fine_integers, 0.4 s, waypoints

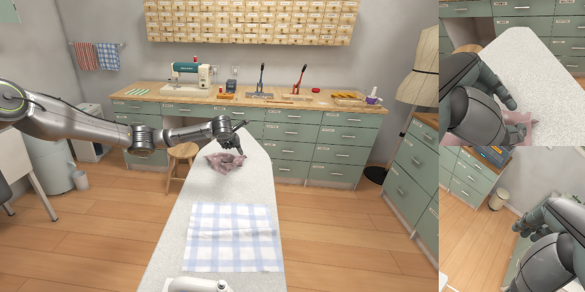R 709 45 1567, 0 0 -100, 100 0 0, 114, tips 18 -13 147, 25 124 148, 5 125 149, -15 125 145, -33 123 122. L 659 765 936, 44 20 -87, 40 -92 -1, 11, tips 18 -35 148, 18 -76 149, 8 -52 88, -12 -48 78, -26 -47 70. Camera 686 -169 1469, -11 87 -48, 99 14 1
70882,4492,156732,-22205,-22220,56,11420,1774,-1265,14698,2509,12407,14843,469,12464,14914,-1493,12507,14473,-3344,12295,12239,65877,76465,93646,-28780,-6002,-7464,1095,1804,-3537,14762,1796,-7631,14934,755,-5193,8815,-1168,-4828,7795,-2568,-4707,7038

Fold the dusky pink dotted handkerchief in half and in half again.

70876,4468,156734,-22205,-22224,19,11420,1774,-1264,14699,2510,12407,14843,469,12463,14914,-1494,12507,14473,-3344,12294,12240,65015,74827,94756,-29471,-2197,-4830,1080,1800,-3549,14761,1774,-7588,14923,738,-5217,8791,-1169,-4829,7806,-2483,-4636,7054
